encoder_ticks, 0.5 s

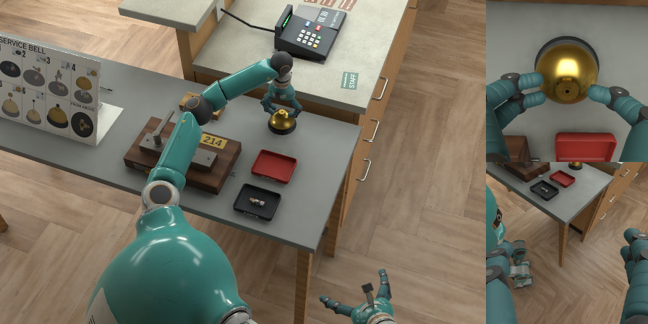R joints 6 92 81 105 -35 93 -124, 344 -323 271, 28 78 -56, 96 -26 11, 126, tips 0 -75 146, 12 74 147, -12 74 147. L joints 117 71 -62 59 -91 106 -41, 638 389 55, 1 0 -100, 55 -83 1, 46, tips 0 31 131, 12 -33 134, -12 -31 133. Torso joints 303. Base. Camera -147 -720 1520, 30 54 -79, 84 -54 -5
2111,3091,2965,3242,1650,3101,638,126,0,-75,146,12,74,147,-12,74,147,3383,2855,1348,2714,1011,3252,1576,46,0,31,131,12,-33,134,-12,-31,133,303,0,0,2048

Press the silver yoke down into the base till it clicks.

2111,3091,2964,3242,1650,3101,638,126,0,-75,146,12,74,147,-12,74,147,3430,2839,1335,2671,991,3301,1554,91,0,55,145,12,-54,147,-12,-54,146,303,0,0,2048
